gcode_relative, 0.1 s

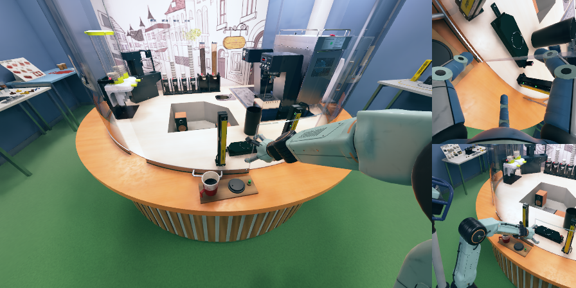R 564 -6 170, 71 5 -71, 41 -84 35, 117, tips 0 -66 147, 61 28 146, -57 34 147. Base. Camera 69 207 612, 79 -3 -62, -3 -100 0

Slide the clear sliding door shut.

G91 G1 X-0.4 Y6.7 Z0.0 A0.4 B-0.4 C-0.4 S116.8
